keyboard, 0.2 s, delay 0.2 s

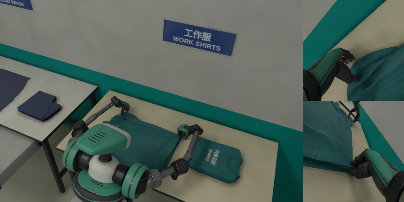R 254 1509 1369, -7 98 19, -69 -18 70, 0, tips 14 37 125, 22 52 126, 2 50 127, -13 48 122, -28 49 109. L -190 1508 1615, -1 100 -2, -42 -2 -91, 54, tips 15 -12 125, 21 -81 125, 4 -81 125, -13 -81 121, -27 -84 109. Base. Camera 2336, 1 65 76, 100 -2 0

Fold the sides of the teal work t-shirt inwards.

L> f2 k1
